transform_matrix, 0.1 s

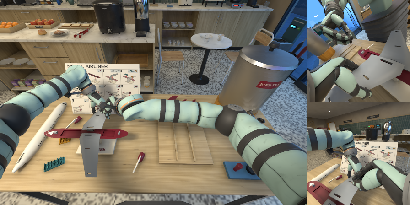R 460 212 225, -7 74 -67, 100 10 0, 0, tips 12 35 103, 19 42 105, 3 41 105. L 511 259 137, -21 10 -97, 27 96 4, 58, tips 12 -4 105, 17 -81 107, 3 -68 105. Base. Head 0 42. Camera 107 2 631, 70 0 -71, 0 -100 0
right matrix: -0.064 0.995 -0.074 0.460 0.664 0.098 0.742 0.212 0.745 -0.002 -0.667 0.225; gripper: 0.000; thumb: 0.012 0.035 0.103; index: 0.019 0.042 0.105; middle: 0.003 0.041 0.105
left matrix: -0.940 0.268 -0.213 0.511 0.251 0.963 0.102 0.259 0.232 0.042 -0.972 0.137; gripper: 0.058; thumb: 0.012 -0.004 0.105; index: 0.017 -0.081 0.107; middle: 0.003 -0.068 0.105
base: 0.000 0.000 0.000
head: 0.000 0.733

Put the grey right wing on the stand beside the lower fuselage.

right matrix: -0.087 0.992 -0.089 0.450 0.662 0.124 0.739 0.248 0.744 0.006 -0.668 0.202; thumb: 0.013 0.038 0.103; index: 0.018 0.040 0.105; middle: 0.003 0.040 0.105
left matrix: -0.918 0.335 -0.214 0.511 0.312 0.941 0.132 0.264 0.246 0.054 -0.968 0.122; gripper: 0.043; thumb: 0.013 -0.017 0.105; index: 0.018 -0.074 0.108; middle: 0.003 -0.066 0.105
